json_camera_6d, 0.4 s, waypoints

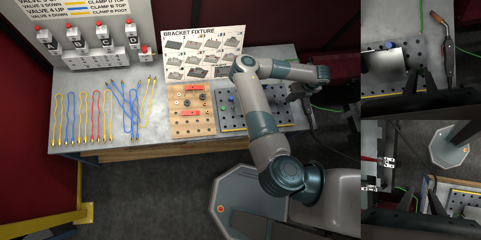R 804 -19 1105, -1 29 96, -99 10 -4, 46. L 577 -108 1216, -2 30 95, 99 -9 5, 21. Base. Camera 1199, 2 -29 -96
{"right": {"position": [0.804, -0.019, 1.105], "rotation": [0.110, 0.951, -0.289, -0.994, 0.102, -0.045], "gripper": 0.046}, "left": {"position": [0.577, -0.108, 1.216], "rotation": [-0.099, -0.950, 0.297, 0.995, -0.087, 0.053], "gripper": 0.021}, "base": [0.000, 0.000, 0.000]}

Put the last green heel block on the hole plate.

{"right": {"position": [0.804, -0.019, 1.105], "rotation": [0.110, 0.951, -0.289, -0.994, 0.102, -0.044], "gripper": 0.046}, "left": {"position": [0.579, -0.102, 1.239], "rotation": [-0.099, -0.951, 0.292, 0.995, -0.090, 0.046], "gripper": 0.000}, "base": [0.000, 0.000, 0.000]}
